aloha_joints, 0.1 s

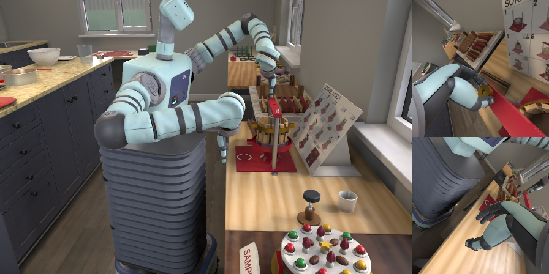R joints 36 86 -19 113 -86 100 79, 379 -298 200, 0 0 -100, -26 96 0, 44, tips 13 11 105, 20 67 106, 6 68 106. L joints 128 59 -109 114 -122 128 -63, 441 220 256, 0 0 -100, 5 -100 0, 19, tips 16 -20 104, 22 -52 105, 6 -52 104. Torso joints 205. Base. Camera 618 -1143 629, -30 87 -39, 95 32 -2
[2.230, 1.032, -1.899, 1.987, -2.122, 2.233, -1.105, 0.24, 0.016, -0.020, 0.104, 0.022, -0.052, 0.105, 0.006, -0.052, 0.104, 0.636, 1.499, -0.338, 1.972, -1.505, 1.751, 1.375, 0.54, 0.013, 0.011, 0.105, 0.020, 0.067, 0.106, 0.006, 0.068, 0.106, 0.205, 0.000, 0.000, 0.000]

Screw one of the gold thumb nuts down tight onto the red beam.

[2.256, 1.073, -1.906, 2.083, -2.181, 2.136, -1.203, 0.06, 0.015, -0.047, 0.094, 0.018, -0.036, 0.099, 0.005, -0.037, 0.097, 0.637, 1.498, -0.339, 1.970, -1.505, 1.752, 1.373, 0.54, 0.013, 0.011, 0.105, 0.020, 0.067, 0.106, 0.006, 0.068, 0.106, 0.205, 0.000, 0.000, 0.000]
